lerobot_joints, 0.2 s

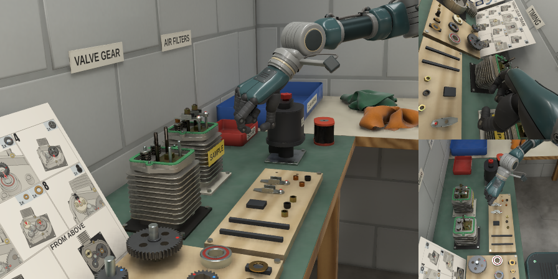R joints 55 72 -69 122 74 -41 -15, 470 -166 974, 22 -1 -98, 49 87 10, 17, tips 17 25 107, 17 69 108, 6 43 74, -9 40 66, -22 39 60. Torso joints 755. Base. Camera 176 746 1240, 38 -88 -28, -92 -39 -5
{"j1.pos": 55.2, "j2.pos": 72.4, "j3.pos": -69.0, "j4.pos": 122.2, "j5.pos": 73.8, "j6.pos": -41.2, "j7.pos": -15.0, "grip.pos": 17, "thumb_x.pos": 16.8, "thumb_y.pos": 24.7, "thumb_z.pos": 106.7, "index_x.pos": 17.0, "index_y.pos": 69.5, "index_z.pos": 107.6, "middle_x.pos": 5.8, "middle_y.pos": 43.2, "middle_z.pos": 74.0, "ring_x.pos": -9.5, "ring_y.pos": 39.9, "ring_z.pos": 66.1, "little_x.pos": -21.5, "little_y.pos": 38.8, "little_z.pos": 59.7, "t1.pos": 755.2, "forward.pos": 0.0, "left.pos": 0.0, "turn_left.pos": 0.0}

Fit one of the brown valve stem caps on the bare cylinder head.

{"j1.pos": 51.0, "j2.pos": 75.9, "j3.pos": -70.0, "j4.pos": 123.6, "j5.pos": 68.9, "j6.pos": -38.1, "j7.pos": -7.7, "grip.pos": 19, "thumb_x.pos": 16.8, "thumb_y.pos": 24.7, "thumb_z.pos": 105.7, "index_x.pos": 17.0, "index_y.pos": 69.5, "index_z.pos": 106.6, "middle_x.pos": 5.8, "middle_y.pos": 43.2, "middle_z.pos": 71.0, "ring_x.pos": -9.5, "ring_y.pos": 39.9, "ring_z.pos": 64.1, "little_x.pos": -20.5, "little_y.pos": 39.8, "little_z.pos": 57.7, "t1.pos": 755.2, "forward.pos": 0.0, "left.pos": 0.0, "turn_left.pos": 0.0}
